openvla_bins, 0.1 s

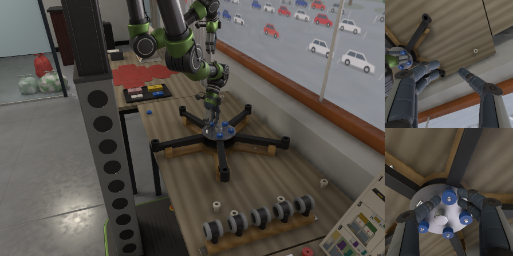R 87 -25 1320, 3 87 50, 49 -45 75, 31, tips 0 -24 145, 12 24 146, -12 24 146. L 99 -393 1423, 3 86 50, 30 -49 82, 36, tips 0 27 146, 12 -26 146, -12 -26 147. Base. Camera 740, -3 -86 -50

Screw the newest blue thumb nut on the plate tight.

128 128 128 128 128 128 55 128 126 130 128 128 129 128 128 129 128 128 128 128 128 128 73 128 128 128 128 128 128 128 128 128 128 128 128
